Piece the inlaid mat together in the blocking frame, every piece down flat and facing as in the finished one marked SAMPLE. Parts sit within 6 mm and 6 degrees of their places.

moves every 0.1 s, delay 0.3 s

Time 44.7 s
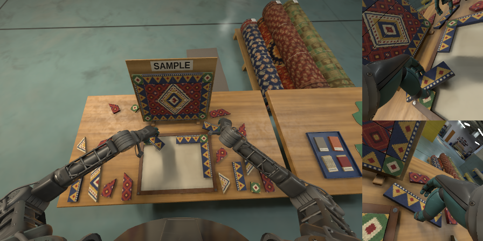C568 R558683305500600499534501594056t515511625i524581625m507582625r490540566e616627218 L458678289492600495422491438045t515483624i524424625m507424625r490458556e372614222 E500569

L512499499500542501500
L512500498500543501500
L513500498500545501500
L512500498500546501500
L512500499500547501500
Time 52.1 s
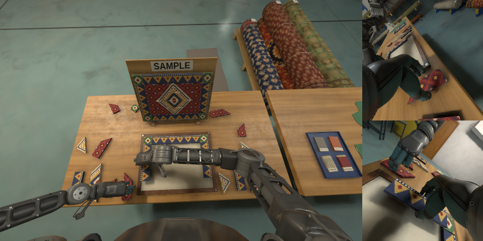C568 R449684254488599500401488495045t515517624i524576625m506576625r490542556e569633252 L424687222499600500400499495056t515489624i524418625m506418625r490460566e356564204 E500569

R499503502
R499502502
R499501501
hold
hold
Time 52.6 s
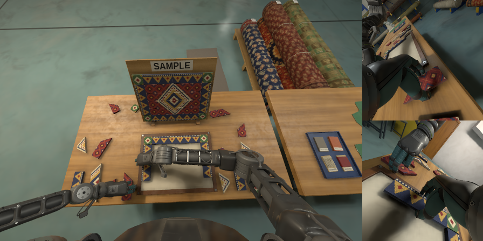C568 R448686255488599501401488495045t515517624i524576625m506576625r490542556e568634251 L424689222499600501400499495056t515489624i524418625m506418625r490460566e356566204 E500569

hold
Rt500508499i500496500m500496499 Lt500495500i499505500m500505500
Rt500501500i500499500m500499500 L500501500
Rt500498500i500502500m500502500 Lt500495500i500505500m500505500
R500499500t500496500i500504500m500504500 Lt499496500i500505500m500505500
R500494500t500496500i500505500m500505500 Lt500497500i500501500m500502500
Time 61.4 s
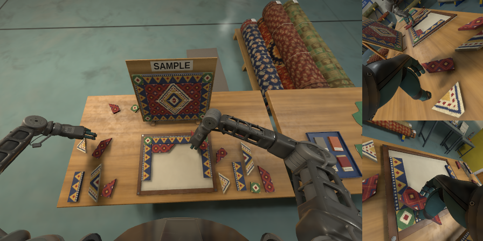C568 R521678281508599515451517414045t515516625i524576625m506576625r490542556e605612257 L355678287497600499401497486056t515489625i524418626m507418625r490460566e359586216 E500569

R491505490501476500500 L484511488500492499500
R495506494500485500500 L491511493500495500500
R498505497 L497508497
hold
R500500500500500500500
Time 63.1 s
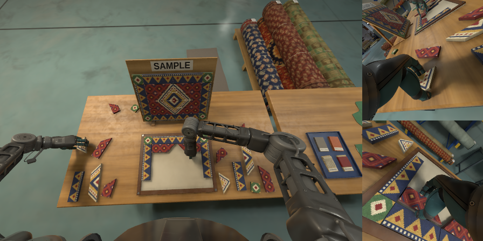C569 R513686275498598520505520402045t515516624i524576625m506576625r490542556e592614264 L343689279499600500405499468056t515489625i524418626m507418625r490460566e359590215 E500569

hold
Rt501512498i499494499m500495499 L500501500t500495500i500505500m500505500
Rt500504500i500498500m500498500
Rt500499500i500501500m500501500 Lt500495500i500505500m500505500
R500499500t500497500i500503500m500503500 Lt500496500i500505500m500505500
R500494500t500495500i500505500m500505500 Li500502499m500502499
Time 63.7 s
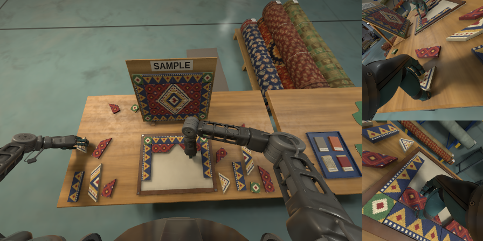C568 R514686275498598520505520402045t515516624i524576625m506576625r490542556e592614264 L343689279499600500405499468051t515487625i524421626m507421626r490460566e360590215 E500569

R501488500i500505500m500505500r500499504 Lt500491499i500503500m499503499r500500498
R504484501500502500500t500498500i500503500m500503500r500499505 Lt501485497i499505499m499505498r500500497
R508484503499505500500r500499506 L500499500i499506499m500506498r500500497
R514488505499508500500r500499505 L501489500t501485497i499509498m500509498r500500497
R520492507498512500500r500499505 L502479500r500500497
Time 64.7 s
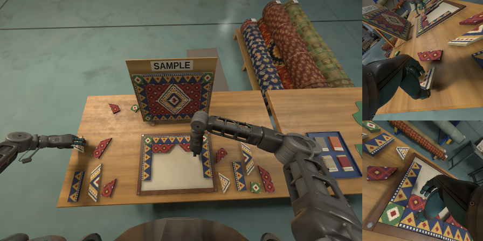C568 R524678279501598517485517403056t515511625i524582626m507582625r490540566e604609260 L345681279498600500405499470045t515484624i524424625m506424625r490460560e357581212 E500569

R531500510498517501500e523489485 L562498499500522502500
R531500510498518501500 L565500498500523502500r500499499
R531500511498517501500 L565500498500524502500
R531501510498517501500 L565500498500523502500
R530500510498517501500 L564500498500523502500
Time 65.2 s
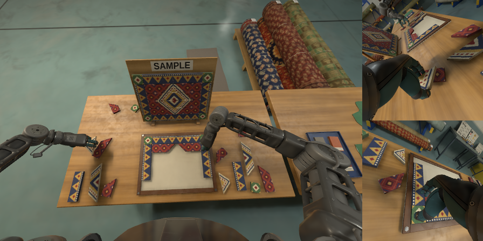C569 R540678284505599512456513411056t515512625i524582626m507582625r490540566e617605251 L372678278494600501400494502045t515484624i524424625m507424625r490458556e357577211 E500569

R530500510499517501500 L564500498501523502500
R531500510499517501500 L564500498501523502500
R531500510499517501500 L564500497501523502500e515535522
R531500510499517502500 L565500498501523501500e519536527
R531500510499517502500 L564500498501523501500
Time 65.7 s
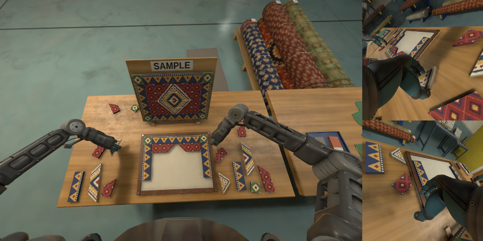C568 R556678289506600507430509429056t515512625i524582626m507582625r490540566e625600242 L406678277491599505411490544045t515484624i524424625m507424625r490458556e360591217 E500569

R531500510499517502500 L564500497501523502500
R531500510499517502500 L564500497502523502500
R531500510499517502500 L565500498502523501500
R531500510499517502500 L564501498502523501500
R530500509499517502500 L564501497502523501500
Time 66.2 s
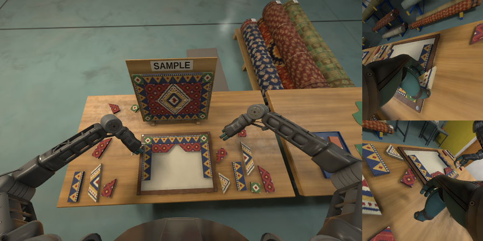C569 R572678294505600503411505455056t515512625i524582626m507582625r490540566e631596235 L440678276491599511437486576045t515484624i524424625m507424625r490458556e374610233 E500569

R530501509500517502500 L564501497503523501500
R530503509500517502500e506491491 L562501497503523501500
R526505508500515501500 L553503498502520500500
R521507507500512501500 L542504499501515500500
R513510504500508501500 L528505499501510500500
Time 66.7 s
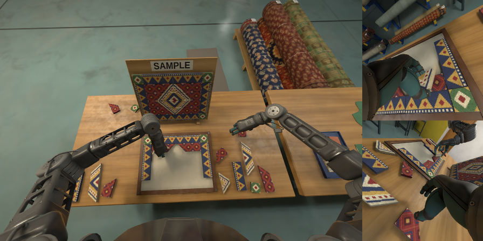C568 R588679299501600500401501485056t515512625i524582626m507582625r490540566e635592229 L474679275495598518475481595045t515484624i524424625m507424625r490458556e400623251 E500569

R508511502500505501500 L517506498501506500500
R503507500 L508504499501503500500
R500503500 L502502500
L500500501
hold
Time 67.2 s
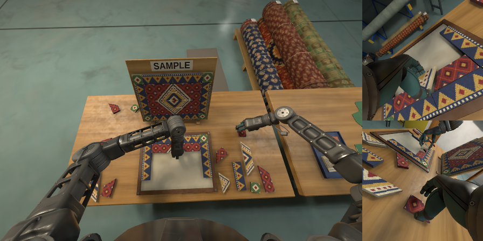C569 R596683302499600499400499502056t515512625i524582626m507582625r490540566e635593228 L492681275498598521496479598045t515484624i524424625m507424625r490458556e414625257 E500569

hold
R500507500 L499503500500500498500
R500513500501500500500 L498506499499500498500
R499514500 L498509499499500499500
R499510500 L499510499
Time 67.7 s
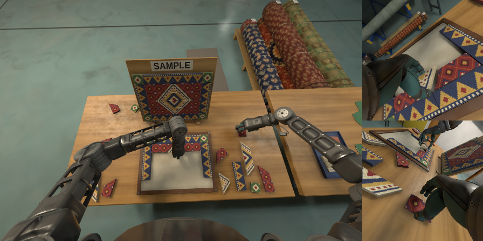C568 R596683302499600499400499501056t515512625i524582626m507582625r490540566e635594229 L492682275499598521496479598045t515484624i524424625m507424625r490458556e414626256 E500569

R500506500 L501508500
R501504500 L500505501
L500503503
L499502503
L500500503
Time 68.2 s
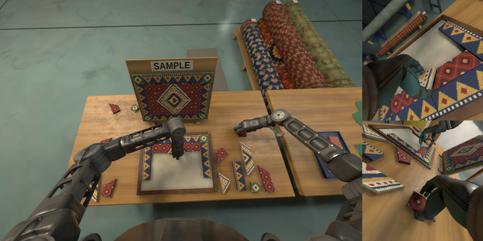C568 R596689302499600500400499501056t515512625i524582626m507582625r490540566e633596229 L491686275500598520496480598045t515484624i524424625m507424625r490458556e414626255 E500569

L500500501m500508498r500499500
hold
hold
Rt500505500i500495500m500495500 Lt500492499i500504500m500504499
R500501500 Lt500499500i500499500m499500500r500501500
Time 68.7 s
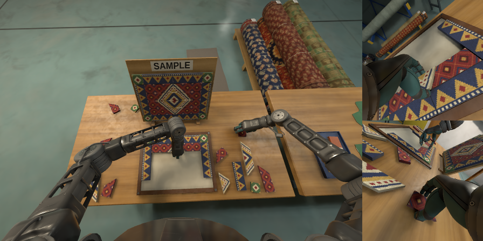C568 R596689302499600500400499501056t515512625i524582626m507582625r490540566e633596230 L491687276500598520496480598045t515484624i524424625m507424625r490457556e414626256 E500569

Ri500495500m500495500 Lt500502500i500498500m500498500
Rt500504500i500495500m500495500 L500499500t500504500i500496500m500496500
Rt500504499i499498499m500498499 L500493500t500504500i500496500m500496500
Rt500510498i499496499m500496498r500500497 L502487500500499500500m500496500r500500501
Rt501515497i499494499m500494498 L508484500500496500500t500501500r500501505
R500498500t501514498r500500497 L511485501499491500500m500499500r500502506
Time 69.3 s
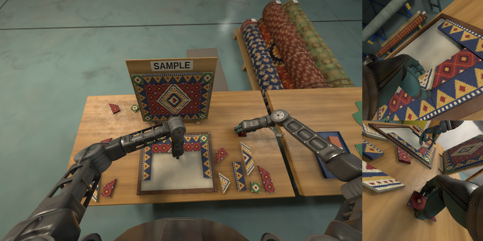C569 R596689302499600500400499502047t515515625i524577626m507577626r490540566e633596230 L491685276500598520496480598053t515488624i524420625m507420626r490458556e414626256 E500569

R500489500t501514498i499492499m499493499r500500497 L495489506498482500500r500502506
R499480500 L473493512498473500500r500501505
R494478498500497499500r500500497 L451497517498467500500
R486480494500492499500 L441498520497463499500r500500502
R474485488500484498500r500501497 L436500522497462498500r500500501
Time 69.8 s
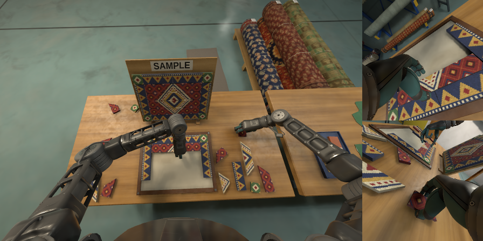C568 R596686302499600500400499502045t515517624i523577625m506577625r490540561e634594228 L491679277497598519477481596055t515489624i524419625m507418626r490460563e409626254 E500569

R463491482500477497500 L437500523498462498500r500500501
R453496477500472497500 L437500525498462498500
R448499474501470497500r500501498e492507515 L438500527498462498500
R446500473502468496500 L439500530499462497500
R447500473502468496500 L441500533500462497500
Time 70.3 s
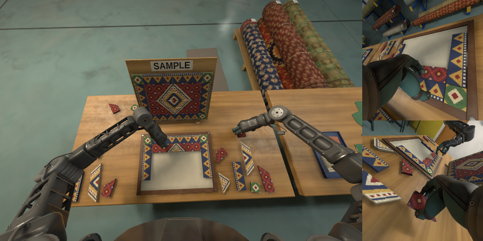C568 R584678296503600501403503475045t515517624i523577625m506576625r490541558e634593230 L460678288490599509422486560055t515489624i524419625m507418626r490460566e384619238 E500569

R447500472502468497500 L443500537500462497500
R447500472502468497500 L447500541500462497500
R447500473503468498500 L453500546500462497500e495493498
R447500472503468498500 L460500552501462497500
R447500472503468498500e466518530 L473501559502461498500
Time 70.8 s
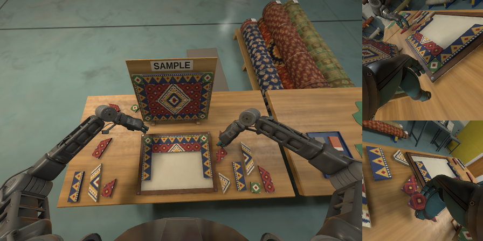C569 R554678280507599510438512422045t515517624i523577625m506576625r490542556e626601241 L426678307492600500401492488055t515489624i524419625m507418626r490460566e372611228 E500569

R449501473503469499500e462517530 L488503562502462498500
R457503477503473499500t500514498i500492499r500501500 L503505556502468498500
R465505481503478500500 L511508544502475499500
R476506487502485500500 L512511529502482500500
R486506492500491500500 L510511517502489500500
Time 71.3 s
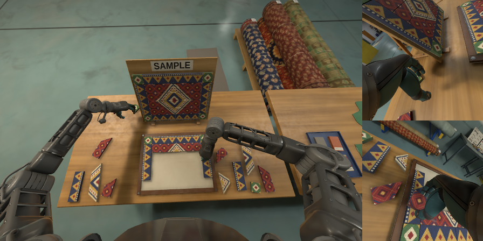C568 R529678267502598518485518403045t515517624i523577625m506576625r490542556e608610255 L413679334498600498427497432056t515489624i524419625m507418626r490460566e379614236 E500569

R494504497 L507507508
L504503502501499501500
L501501500
hold
hold
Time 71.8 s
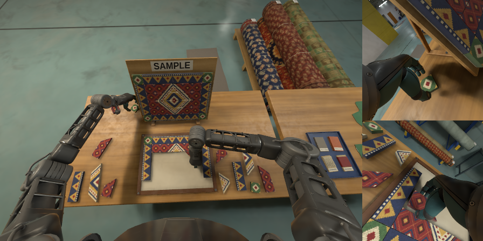C568 R520681263498598520505520402045t515517624i524576625m506577625r490543556e601614259 L417683346500600500444500417055t515489624i524419625m507418626r490460566e384618241 E500569

R500500500
hold
R500501500 L500501500
R500501500e499495499 Le502495501
Re498491499 Le504491502
Re497488498 Le506488502
R500501500501499500500e497489497 Le508489502
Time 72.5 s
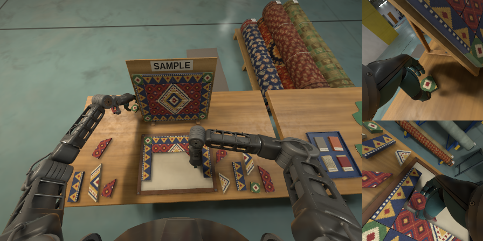C569 R520681263498598520505520402045t515517624i524576625m506577625r490543556e601613258 L417684346499600500444500417055t515489624i524419625m507418626r490460566e385617241 E500569

Re496487497 L501501499e508487502
R500500499500500500500e496487497 Le508487502
Re497488498 Le508488503
Re497490498 L500500500e506490502
Re498493498 L500499500e505492502
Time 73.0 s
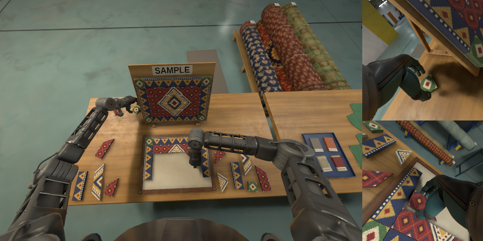C569 R520691263498598520505520402045t515517624i524576625m506577625r490543556e599616257 L418693345499600500444500417055t515489624i524419625m507418626r490460566e388620242 E500569

Le503495501
hold
L500500500
hold
hold
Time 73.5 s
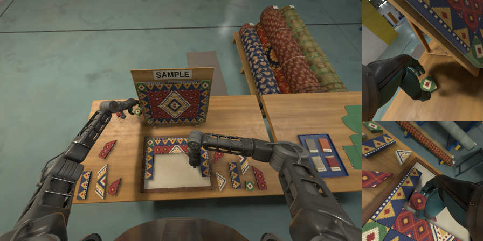C568 R520697262498598520505520402045t515517624i524576625m506577625r490543556e598619256 L418699346499600500444500417055t515489624i524419625m507418626r490460566e391622242 E500569

R501502501 L500506500
R501505501499500500500 L500512500499500500500
R501508500 L501513500
R501509500 L500510500
R501507500 L499506500
R500504501 L500504500
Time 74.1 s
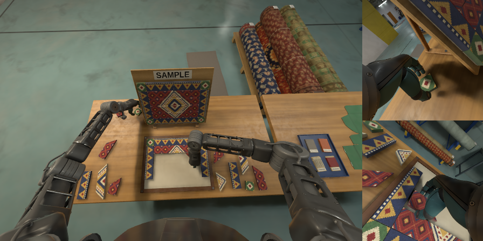C568 R520698263498598519505519402045t515517624i524576625m506577625r490543556e597619256 L418702345499600499444499417055t515489624i524419625m507418626r490460566e393623244 E500569

R501502502
R501502503
hold
hold
hold
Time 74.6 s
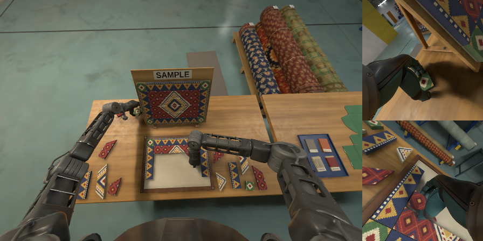C568 R520701263498598519505519402045t515517624i524576625m506577625r490543556e597620256 L418704346499600500444499417055t515489624i524419625m507418626r490460566e394624244 E500569

Rt501507499i500496499m500496499 Lt500495500i500505500m500505500
Rt500501500i500499500m500499500 L500501500
Rt500498500i500502500m500502500 Lt500495500i500505500m500505500
R500498500t500496500i500505500m500505500 Lt500496500i500501500m500505500
R500493500 Lt500496500i499502500m500502499
R501487500t500497500i500503500m500503500r500499502 Lt501490499i499505499m500504498r500500497
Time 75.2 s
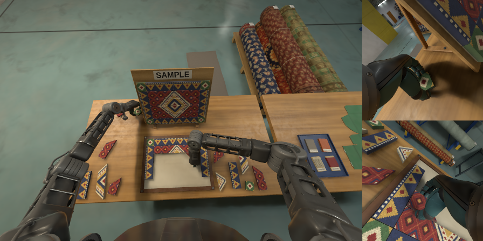C568 R520701264498598519505519402047t515515624i524577625m506577625r490543556e597620256 L418704346499600499444499417048t515485624i524422625m507422626r490460566e394624244 E500569

R504484499r500499505 Lt501485498i499507499m500506498
R508485496500501500500r500497506 L500499500r500500497
R516489492499502500500r500498506 L501489500t501485498i500508499m499507499r500500497
R524493488498502500500r500499505 L501479499
R530496484497502500500 L500477493500497500500r500500497
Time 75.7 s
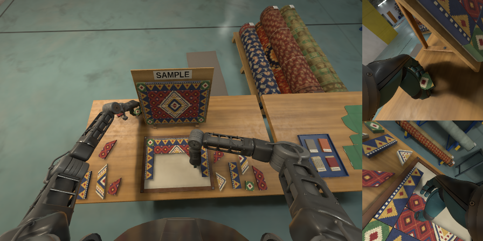C568 R521696263498598519505520402055t514511624i524581625m506582625r490542559e600617256 L418704346499600499444499417045t515484624i523424625m507423625r490460563e394624244 E500569

R534499483497502500500r500500502 L499480484500492500500
R535500481497503500500 L498486467500484499500r500499497
R535501481497503500500 L498491453501477499500
R533500482498502500500 L500496444501473499500
R531500483498502500500 L502499441501471499500r500499498
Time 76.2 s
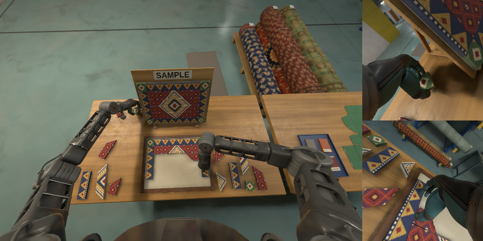C568 R536693256498599516501516401056t514511624i524581625m506582625r490540566e614612247 L418695341499600500451499413045t515484624i524424625m506424625r490460559e384621234 E500569

R532500484498502500500 L504500439501469499500
R534500483497503500500 L505501435502467500500
R535500482497503500500 L508501433502466501500t500485497r500499499
R536500482497502500500 L511501433501466501500
R535500482498502500500 L513501434501465501500
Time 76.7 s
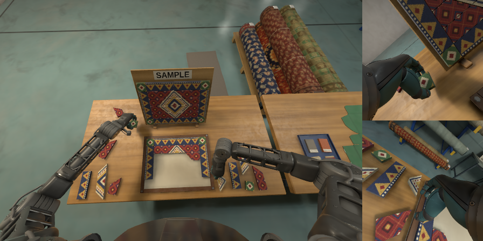C568 R553693247499599512496512401056t514511624i524581625m506582625r490540566e627604236 L419693311500600502500502400045t515484624i524424625m506424625r490458556e378624203 E500569

R535501482498503500500 L515501434501465501500
R535501481497503500500 L519501434501465502500e550512447
R535500482497502500500 L522502434500466502500e552508453
R535500482497502500500 L525502436500466502500e555504458
R536500482497503500500 L528502437500466502500e556499463
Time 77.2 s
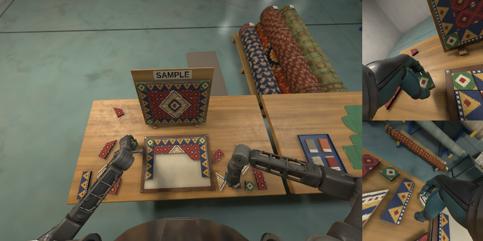C569 R573693236499600506491506401056t514511624i524581625m506582625r490540566e636593223 L426693273496600506563507423045t514483624i524424625m506424625r490457555e398632172 E500569

R536501482498503500500 L532503438499466502500e555496470
R535502483498502500500 L534504440499466502500e544497480
R530504484498502500500 L532505447499469502500e537497486
R525507487498502500500 L528506456499475501500e535495488
R518509490 L522508469499482501500e530495491
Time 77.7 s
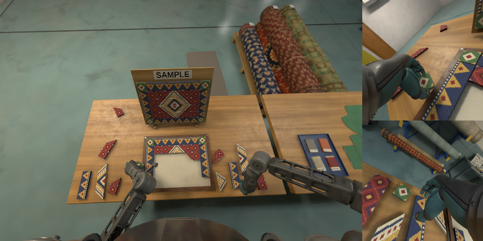C569 R590693227499600502486502401056t514511624i524581625m506582625r490540566e641581213 L439693243491600504594509467045t514483624i524424625m506424625r490457555e424631154 E500569

R511511493499501500500 L514508480499489501500
R504508497 L507506491499494500500
R501504500 L503503497
hold
R500500500 Lt502486498i499508499m500507498
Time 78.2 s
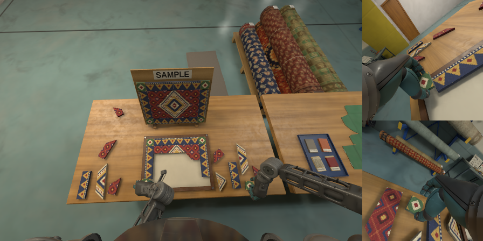C569 R600698221498600500484499401056t514511624i524581625m506582625r490540566e642579211 L450696226489599501599511503045t514483624i524424625m506424625r490457555e436628150 E500569

hold
hold
R500507500 L500503500499500501500
R500513500 L501506499499499501500
R500514500 L500510500499499501500
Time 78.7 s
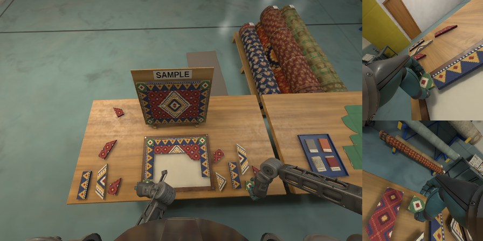C568 R600698221498600500484499401056t514511624i524581625m506582625r490540566e642579211 L450696225489599500599511503045t515484624i524424625m506424625r490457555e437629150 E500569

R500510500 L500512500
R500506500 L500510500
R500503500 L500506500
R500502500 L500503500
R500501500 L500502501
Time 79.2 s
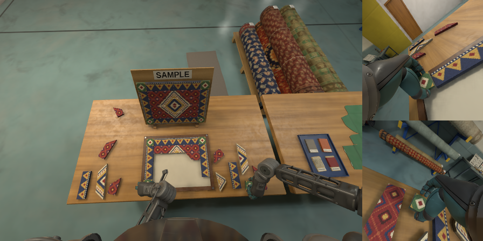C568 R600703221499600500484499401056t514511624i524581625m506582625r490540566e641583213 L450700225487599498599513504045t515484624i524424625m506424625r490457555e438630151 E500569

hold
L499500500
hold
hold
Rt501506500i500495500m500495500 Lt500489498i499506499m500505499
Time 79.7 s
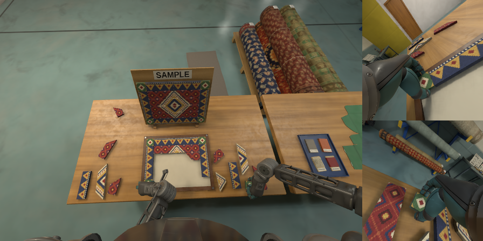C568 R600704221498600500484499401056t514511624i524581625m506582625r490540566e641584213 L450702225487599499599513504045t515484624i524424625m506424625r490457555e438630152 E500569

R500501500 Lt500496500i500502500m500502500
Ri500495500m500495500 Lt500501500i500499500m500499500
Rt500499500i500499500m500498500 L500499500t500503500i500497500m500497500
Rt500505500i500498500 L500492500t500504500i500495500m500495500
Rt500511499i499496500m500496499r500500497 L500485501
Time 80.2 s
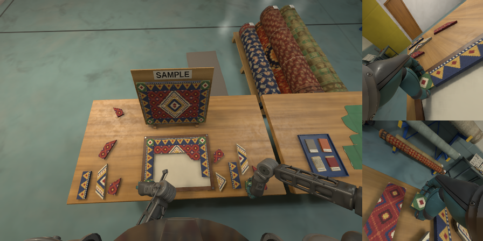C568 R600704221498600500484499401047t515515624i524577625m506578625r490540566e641584213 L450702225487599499599513504047t515485624i524423625m506423625r490457555e438630152 E500569

Rt501515498i499494499m500494498 L496482505500502500500i500497500m500497500r500501503
R500498500r500500497 L491483511500505500500r500502506
R500490500t501515498i500492499m500492498r500500497 L481487522500510500500r500502508e478506507
R499480501500501500500 L473492533500515499500e469509513
R494477501500506500500r500500497 L467496541500519499500r500500504e463508517
